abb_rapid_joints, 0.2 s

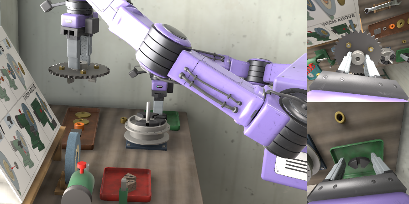R joints 72 39 115 81 -61 -126 -125, 585 -234 31, 0 0 -100, 45 -89 0, 77. L joints 119 19 81 47 -17 -139 -96, 611 188 282, 0 0 -100, 3 -100 0, 38. Torso joints 608. Camera -103 1227 585, 42 -86 -30, -89 -45 6
T_ROB_R: MoveAbsJ [72.5,39.3,115.4,80.7,-60.9,-126.5,-125.3], vmax, fine, tool0;
T_ROB_R: g_MoveTo 76.8;
T_ROB_L: MoveAbsJ [118.6,19.3,80.8,47.0,-16.8,-139.4,-96.1], vmax, fine, tool0;
T_ROB_L: g_MoveTo 38.5;
Set_torso [608.0];

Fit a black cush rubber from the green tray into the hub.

T_ROB_R: MoveAbsJ [72.4,39.6,115.1,81.0,-61.1,-126.0,-125.5], vmax, fine, tool0;
T_ROB_L: MoveAbsJ [119.0,19.2,80.7,46.7,-16.3,-139.8,-95.9], vmax, fine, tool0;
T_ROB_L: g_MoveTo 27.9;
